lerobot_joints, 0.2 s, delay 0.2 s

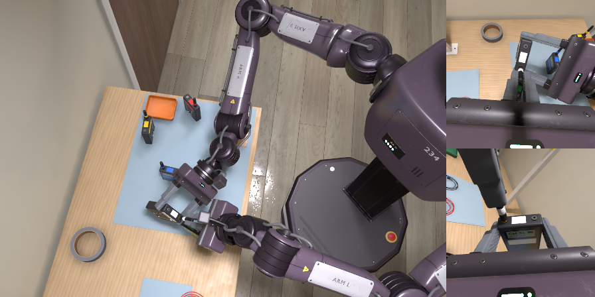R joints 74 70 -102 110 17 -30 -147, 647 -247 226, 96 18 -23, 29 -63 72, 65. L joints 75 3 -62 68 -59 -22 79, 615 -190 259, 38 -62 -69, -83 -55 4, 8. Torso joints 720. Camera 686 40 1302, -22 -30 -93, -81 58 0
{"right_j1.pos": 73.8, "right_j2.pos": 69.7, "right_j3.pos": -101.6, "right_j4.pos": 110.5, "right_j5.pos": 16.6, "right_j6.pos": -29.5, "right_j7.pos": -146.8, "right_grip.pos": 59, "left_j1.pos": 74.5, "left_j2.pos": 2.7, "left_j3.pos": -61.7, "left_j4.pos": 67.9, "left_j5.pos": -59.4, "left_j6.pos": -21.6, "left_j7.pos": 79.3, "left_grip.pos": 7, "t1.pos": 720.5}

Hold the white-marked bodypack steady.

{"right_j1.pos": 73.7, "right_j2.pos": 69.7, "right_j3.pos": -101.7, "right_j4.pos": 110.2, "right_j5.pos": 16.7, "right_j6.pos": -29.6, "right_j7.pos": -146.8, "right_grip.pos": 50, "left_j1.pos": 83.6, "left_j2.pos": 5.0, "left_j3.pos": -76.4, "left_j4.pos": 68.7, "left_j5.pos": -52.8, "left_j6.pos": -10.9, "left_j7.pos": 40.0, "left_grip.pos": 5, "t1.pos": 720.8}
